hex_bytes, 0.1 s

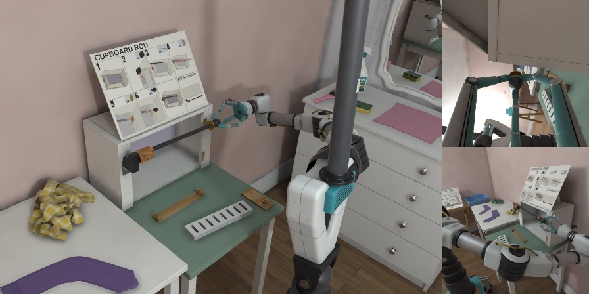R 40 887 1547, -68 -3 -74, 27 92 -28, 28, tips 0 -19 199, 17 11 199, -19 11 199. Base. Camera 1133, 4 54 84, 100 -7 0

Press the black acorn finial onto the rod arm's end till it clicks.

8008017FC800800800D2F8007E880480C808802800800800800800800
